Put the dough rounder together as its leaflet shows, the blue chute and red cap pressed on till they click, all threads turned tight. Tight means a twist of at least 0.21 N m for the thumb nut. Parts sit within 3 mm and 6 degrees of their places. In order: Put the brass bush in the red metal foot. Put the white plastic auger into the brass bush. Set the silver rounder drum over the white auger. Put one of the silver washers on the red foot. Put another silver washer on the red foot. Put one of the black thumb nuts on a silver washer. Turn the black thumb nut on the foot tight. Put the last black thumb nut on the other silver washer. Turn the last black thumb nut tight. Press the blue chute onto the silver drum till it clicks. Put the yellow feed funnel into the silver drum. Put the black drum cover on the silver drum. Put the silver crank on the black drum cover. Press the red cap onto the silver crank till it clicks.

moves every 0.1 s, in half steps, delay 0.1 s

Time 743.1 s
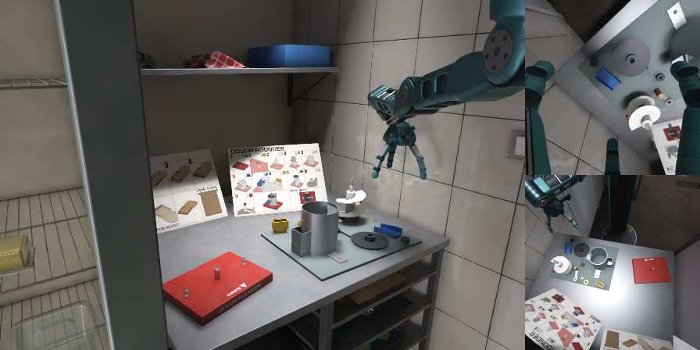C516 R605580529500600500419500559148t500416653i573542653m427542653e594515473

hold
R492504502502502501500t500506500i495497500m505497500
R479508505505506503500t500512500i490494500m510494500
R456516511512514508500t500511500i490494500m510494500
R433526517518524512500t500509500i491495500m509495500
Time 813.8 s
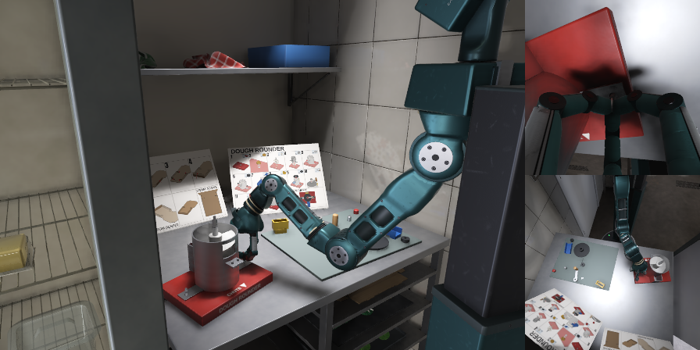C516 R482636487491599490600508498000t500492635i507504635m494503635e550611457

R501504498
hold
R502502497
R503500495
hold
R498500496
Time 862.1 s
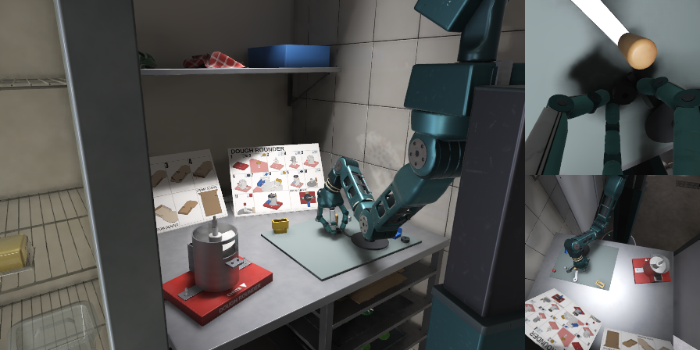C516 R560640548511599492583486446038t500481652i539523652m485509652e578605483

Ri498499500
R499500497i497498500
Ri496498500
R499500497i496498500
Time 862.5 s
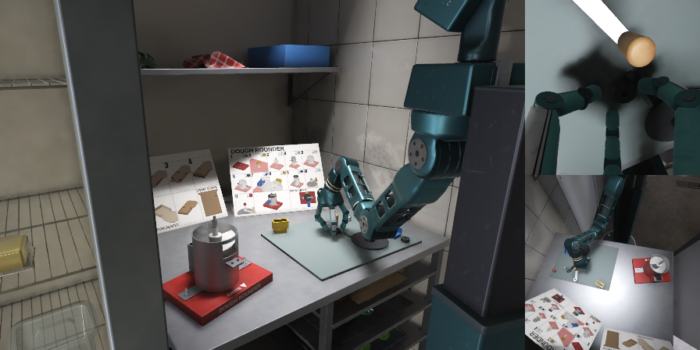C516 R560640547511599492583486446045t500475652i537521653m479512652e578605482

Ri496498500
Ri496497500
Ri496498500
Ri496498500
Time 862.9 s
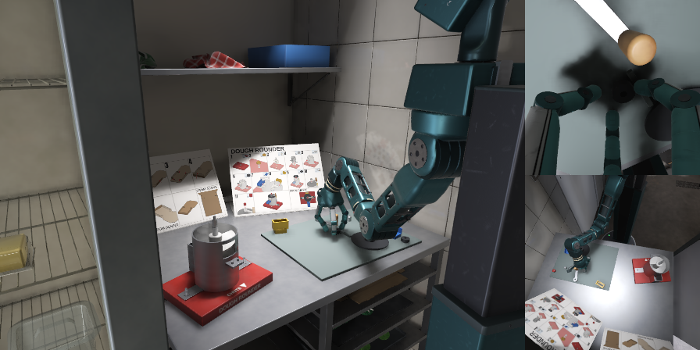C516 R560640547511599492583486446041t500475652i533519653m479512652e578605482

Ri496498500
Ri497498500
Rm499500500
hold
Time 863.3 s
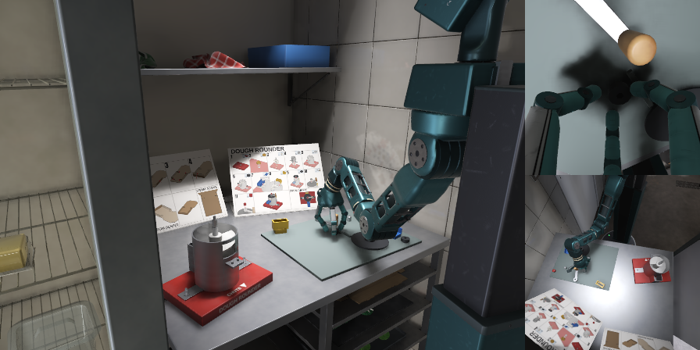C516 R560640547511599492583486446039t500475652i529517653m479512652e578605482

Ri499499500
Ri498499500
R498500499t500502500i497498500m502499500
R497500498501500498500i496497500
R495500497i496497500
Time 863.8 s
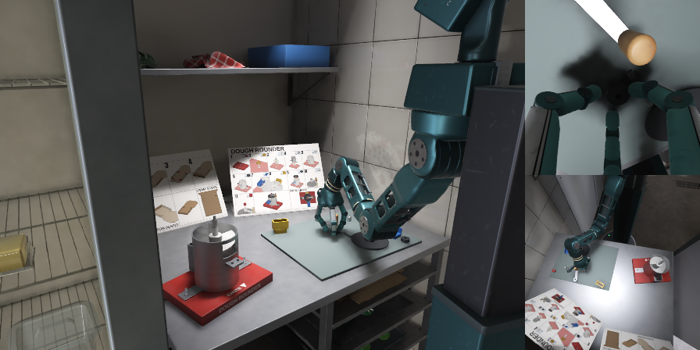C516 R560640547511599492583486446036t500476652i527515653m479512653e578605482

R493500496i496497500
R493500496t500499500i498499500
R497502498t500503499i496498498m505497498
R500506500t500500501i498499500m499500500
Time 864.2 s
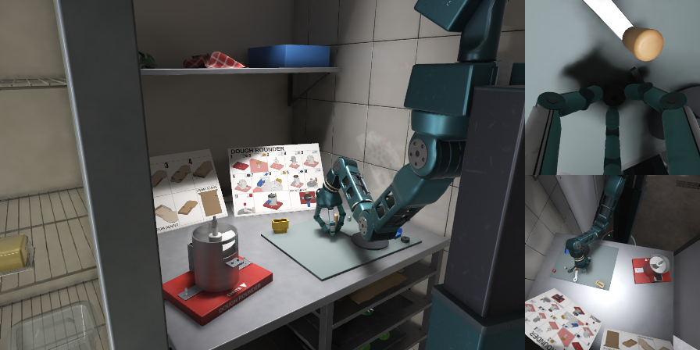C516 R558640547512599492583486446032t500477652i523513653m480512652e577606482

R501508498t500502500i496498499m503498499
R501508498t500499501i499499501m498501501
Rt500499500
hold
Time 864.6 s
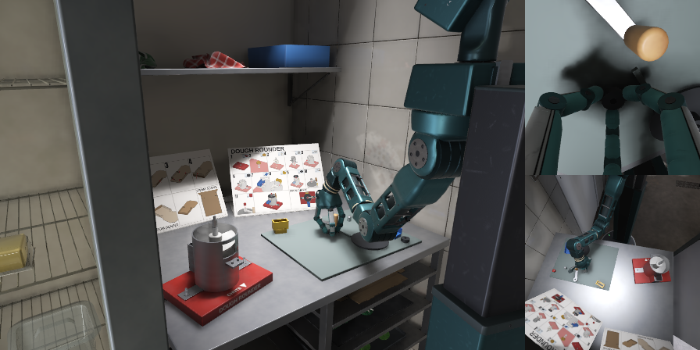C516 R558641546512599492583486446028t500478652i520512652m482511652e577606481

hold
hold
Rt500503501i496498500m503498500
Rt500504501i495497500m504497500
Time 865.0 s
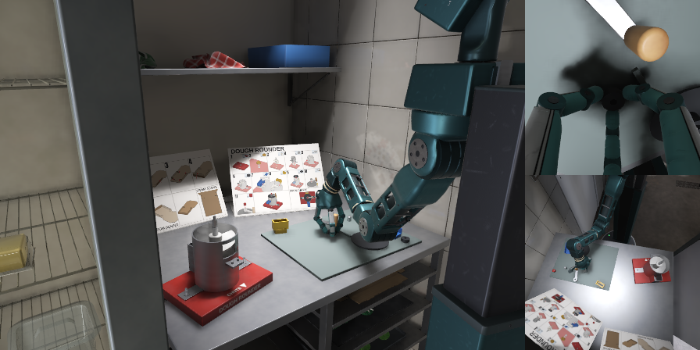C516 R558641546512599492583486446029t500478652i520512653m480511652e578606481

Rt500502500i498499500
Rt500502499i496498498m502499499
Rt500505498i492495496m506496497
Rt500509496i488493494m510494494
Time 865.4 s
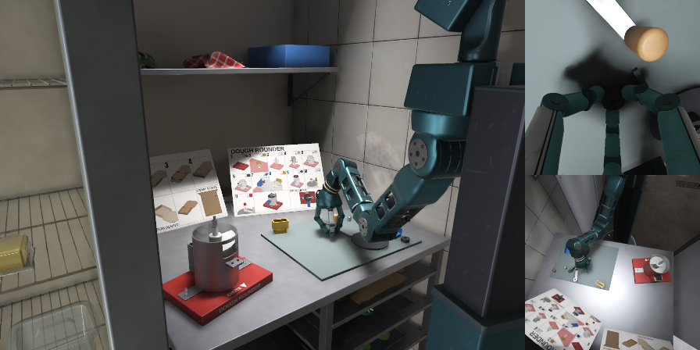C516 R558641546512599492583486446025t500479653i519511653m482510653e578606481

Rt500509496i487493494m511494494
hold
hold
R490484497499498502500
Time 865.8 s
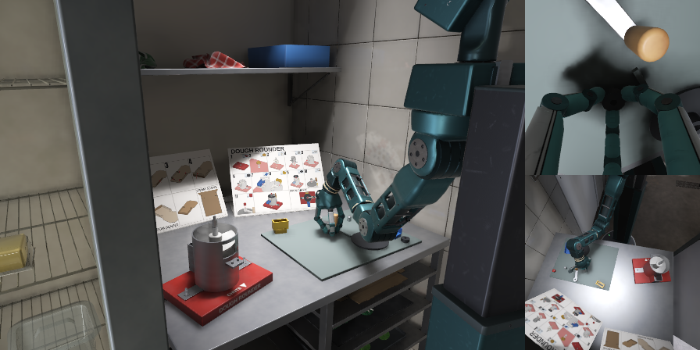C516 R558641546512599492583486446023t500480652i518511653m483510652e578606481

R473466491497492501500
R441456478496482500500
R409454465493474500500
R391454457493470500500
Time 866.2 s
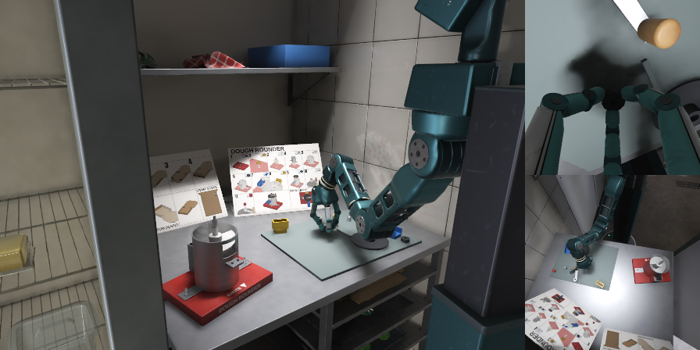C516 R550634543512599491587485454023t500480652i518511653m483510652e571603483

R388452453494468499500
R390452450496468500500
R391452448497470501500
R392452446499472502500
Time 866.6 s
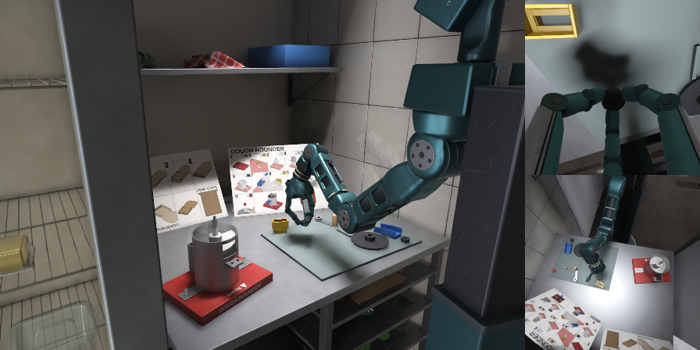C516 R526624532515598490596483476023t500480652i518511653m483510652e558598483

R393450444499474502500
R393450442499476502500
R395452441501478503500
R397452438502480504500
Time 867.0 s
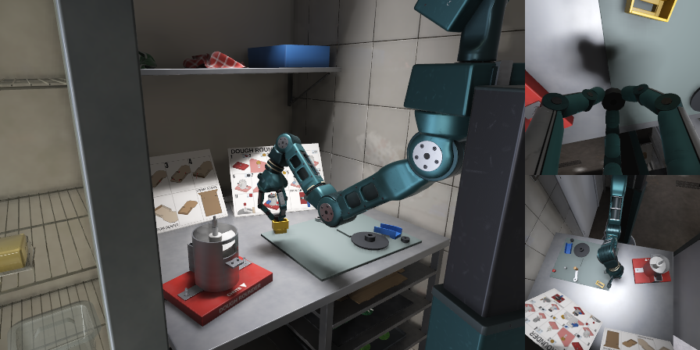C516 R503614520516598493598484495023t500480652i518511653m483510652e543590480

R399452436501484505500
R401452432501486505500
R403454429503486507500
R402458426505488508500
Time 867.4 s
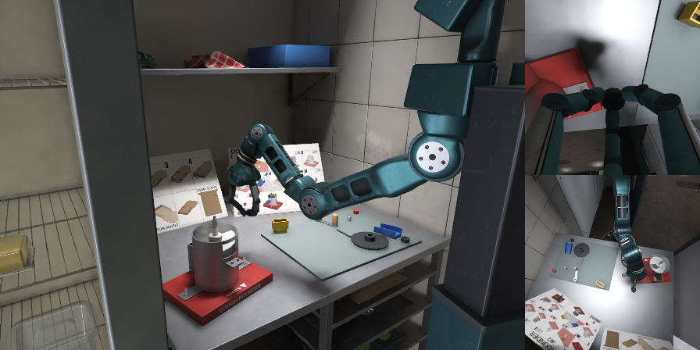C516 R481603506514599497599486507023t500480652i518511653m483510652e529582474

R404460423504490509500
R406464419503490511500
R408470416503490511500
R411478411503488511500i488492494m510495496
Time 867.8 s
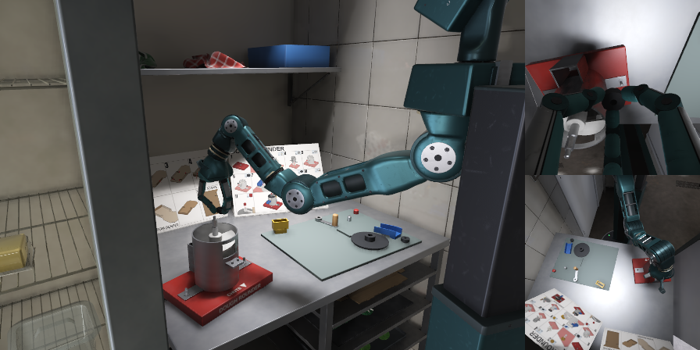C516 R460595489507600500599493515023t500480652i518511653m483510652e518574464

R416490404502484513500
R428514400501480510500
R443536397504474505500
R468564406505468499500
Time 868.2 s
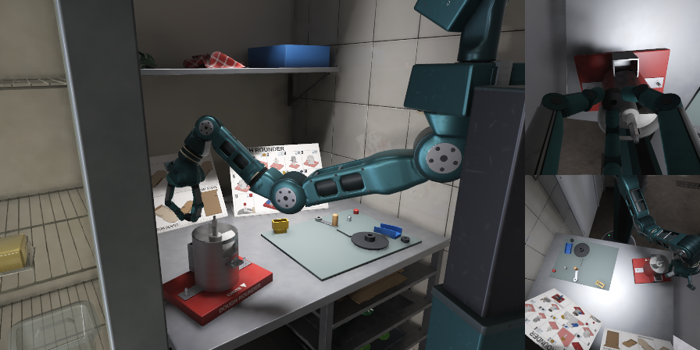C516 R443596468501600502596499527023t500480652i518511653m483510652e512572452

R494586414505462491500i488492493m510495495
R518598432504464486500i488492493m510495495
R529594448500468484500i488492494m510495495
R526576469500480488500
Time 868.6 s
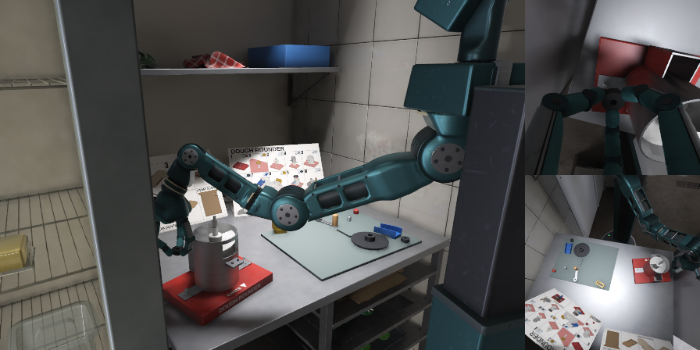C516 R443614451507599507585490551023t500480652i518510652m483510652e514581443

R516554486500490493500i488492494m510495495
R508528495i488492494m510495495
Ri488492494m510495495
R500500500i488492494m510495495
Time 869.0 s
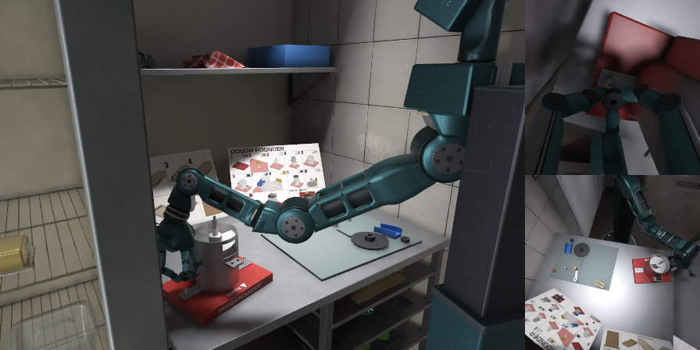C516 R446624448512599508581486557023t500480652i518511652m483510652e515584442

Ri488492494m510495495
R500502500i489492494m510495495
R500510500i489492494m510495495
R500522500i489492494m510495495
R500526500i489492494m510495495
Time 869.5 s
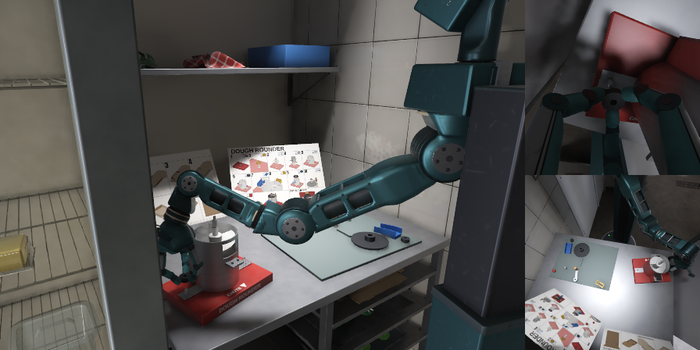C516 R446626448512599508581486557023t500480652i518511652m483510652e516584441

R500524500i489492495m510495496
R502516501i489492495m510495496
R502508501i489491494m510495495
R502504501i488491494m510495495
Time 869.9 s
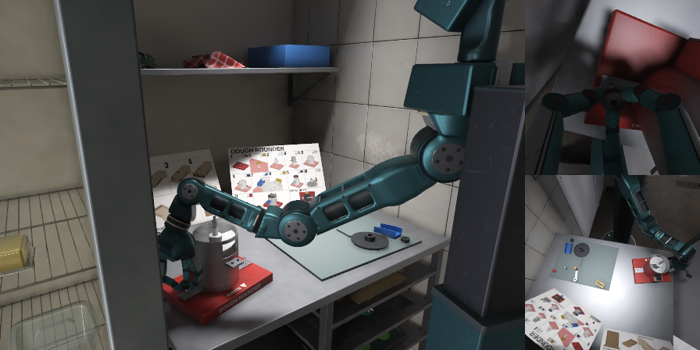C516 R446630448512599508581486557023t500480652i518511652m483510652e516586441

R501502498i488491494m510495495
R498502496i489491494m510496495
R497502498i489491494m510496495
R496500502i489491494m510496495
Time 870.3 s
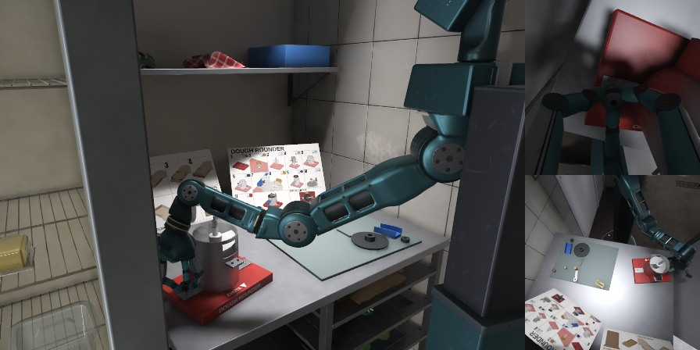C516 R446631448511599508581486557023t500480652i518511652m483510652e516585441

R500500504i489491494m510496496
R502502504i489491494m510496496
Ri489491494m510496496
R503504499i489491494m510496496
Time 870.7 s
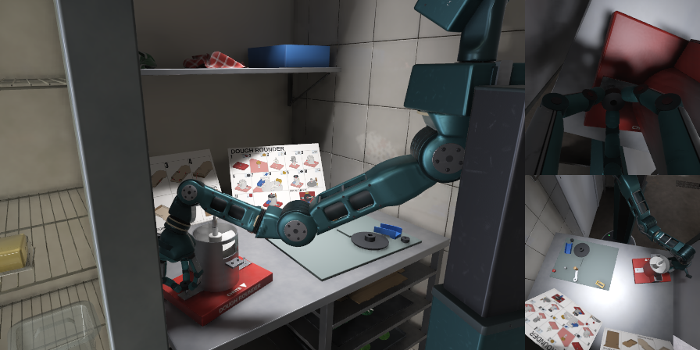C516 R446631448511599508581486557023t500480652i518511652m483510652e516586442

R501504498i489491494m510496496
R498506499i489491494m510496496
R498508499i489491495m510496496
R500508500i489491494m510496495
